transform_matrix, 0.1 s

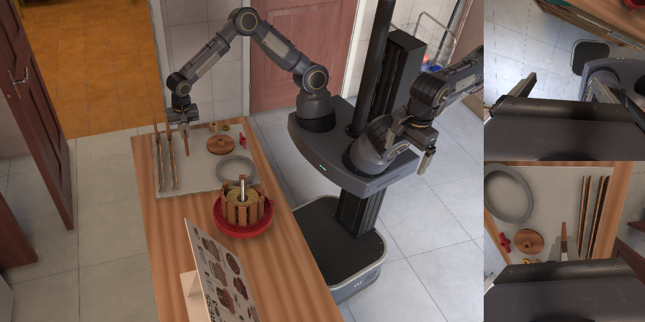R 555 -303 171, 0 0 -100, 97 -26 0, 10. L 181 359 404, 0 0 -100, 0 -100 0, 110. Base. Camera 1014 874 1233, -37 -62 -69, -85 52 0
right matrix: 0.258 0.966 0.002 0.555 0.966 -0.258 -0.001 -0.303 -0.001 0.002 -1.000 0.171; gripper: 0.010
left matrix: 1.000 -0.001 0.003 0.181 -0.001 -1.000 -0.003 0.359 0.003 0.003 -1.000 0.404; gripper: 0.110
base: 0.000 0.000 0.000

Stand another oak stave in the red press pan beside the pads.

right matrix: 0.224 0.975 0.001 0.532 0.975 -0.224 -0.001 -0.254 -0.001 0.001 -1.000 0.172; gripper: 0.000
left matrix: 1.000 -0.001 0.003 0.181 -0.001 -1.000 -0.004 0.359 0.003 0.004 -1.000 0.404
